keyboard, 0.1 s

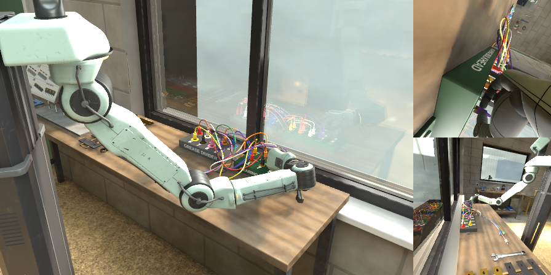R 303 683 1219, 49 25 83, -86 2 50, 1, tips 21 41 129, 26 67 131, 8 55 75, -14 52 67. Base. Camera 742, 0 44 90, 100 0 0

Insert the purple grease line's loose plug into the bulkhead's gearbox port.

> x1 thumb 0 2 -1 index 1 -2 -1
